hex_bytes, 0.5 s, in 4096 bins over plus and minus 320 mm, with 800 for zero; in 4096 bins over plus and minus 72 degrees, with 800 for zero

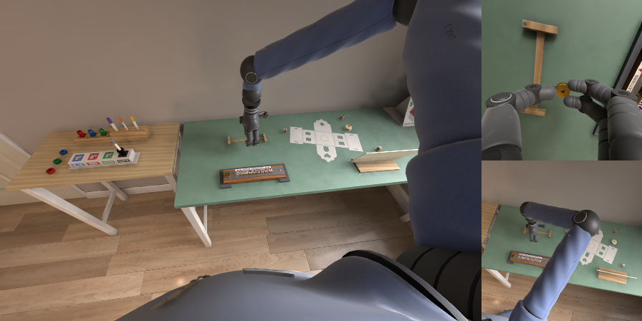R 42 639 639, 0 100 0, 24 0 -97, 13, tips 0 -20 158, 15 18 161, -15 14 160. Base. Camera 1497, 0 78 62, 100 0 0

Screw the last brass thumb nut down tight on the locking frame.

988B65813802800414FFF800800800800800800800800800800800800
